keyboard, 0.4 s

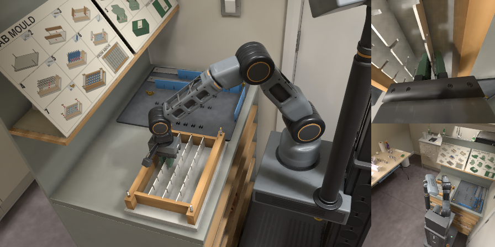R -158 910 824, 0 100 0, -94 0 33, 13. Base. Camera 968, -7 67 74, 99 10 0

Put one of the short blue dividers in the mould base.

> d6 r72 w6 z7
